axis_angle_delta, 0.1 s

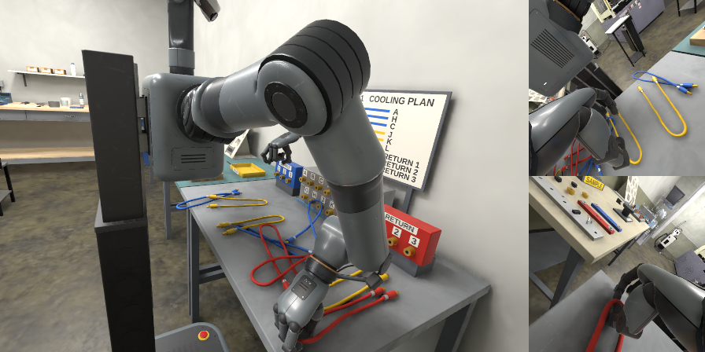R 168 -452 827, 0 0 -100, -98 -19 0, 0, tips 18 35 107, 24 52 108, 6 45 64, -14 43 56. L 417 87 1023, 0 -1 -100, 100 -7 0, 25, tips 17 -17 108, 27 -75 109, 6 -43 75, -13 -40 67. Base. Camera -91 -737 1279, 46 83 -30, 88 -46 8

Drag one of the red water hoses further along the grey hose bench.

right rotation: -0.13 0.40 0.91 0.1; thumb: 0.1 1.1 -0.2; index: -0.1 -0.8 -0.3; middle: 0.0 0.0 0.2; ring: 0.0 0.0 0.2
left gripper: 2.6; thumb: 0.0 0.0 0.0; index: 0.0 -0.1 0.0; middle: 0.0 0.0 0.0; ring: 0.0 0.0 -0.1
base: 0.0 0.0 0.0
